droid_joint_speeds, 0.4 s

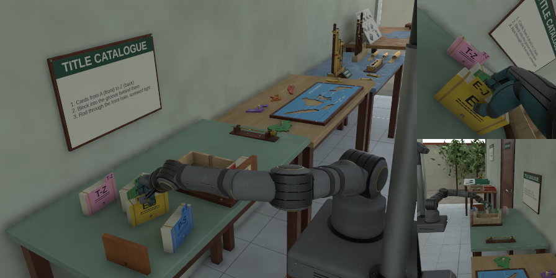R joints 101 -75 101 83 42 30 39, 607 223 67, 31 -11 -94, 88 -33 33, 26, tips 12 19 104, 18 57 105, 4 58 105. Torso joints 502. Base. Camera -160 915 677, 55 -73 -39, -82 -57 -7

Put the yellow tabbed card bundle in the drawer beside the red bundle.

[-0.02, 0.15, -0.09, 0.00, -0.06, 0.10, -0.09, 0.87, 0.002, 0.009, -0.005, 0.000, -0.007, -0.004, 0.000, -0.004, -0.002, 0.000, 0.000, 0.000, 0.000]
